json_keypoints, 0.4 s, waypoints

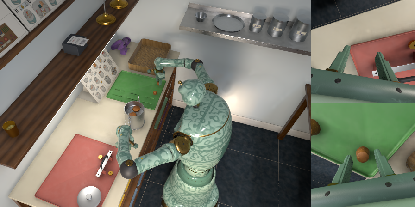R 560 -425 34, 0 1 -100, 82 -57 -1, 46. L 421 298 90, 0 1 -100, 31 95 1, 54. Base. Camera -116 998 1556, 29 -59 -75, -88 -47 4
{"right": {"points": [560.3, -426.0, 153.9, 532.9, -406.0, 34.1, 587.3, -443.9, 33.7]}, "left": {"points": [421.0, 296.3, 210.4, 432.1, 332.7, 90.8, 409.1, 262.5, 90.1]}, "base": [0.0, 0.0, 0.000]}

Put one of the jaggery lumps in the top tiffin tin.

{"right": {"points": [559.9, -425.2, 137.9, 532.9, -405.2, 18.0, 587.3, -443.1, 17.8]}, "left": {"points": [420.4, 296.3, 210.8, 431.8, 332.6, 91.1, 408.7, 262.5, 90.4]}}
